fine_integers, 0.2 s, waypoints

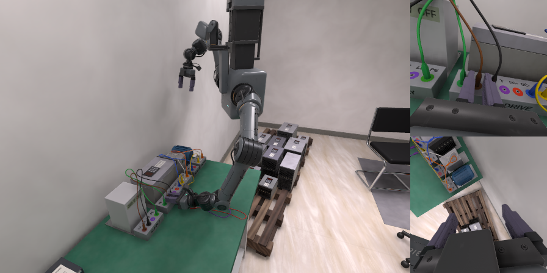R 312 -185 483, 18 5 -98, 61 -79 7, 94. L 474 367 64, 83 -52 -21, -54 -84 0, 19. Base. Camera 417 1217 817, -14 -88 -45, -99 17 -2
31245,-18509,48273,29477,10228,2891,9400,47413,36717,6417,21137,-6158,17156,1941,0,0,0

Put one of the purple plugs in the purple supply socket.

31258,-18516,48271,29478,10228,2890,9400,47094,36964,7072,21162,-6084,17059,2541,1,3,-1
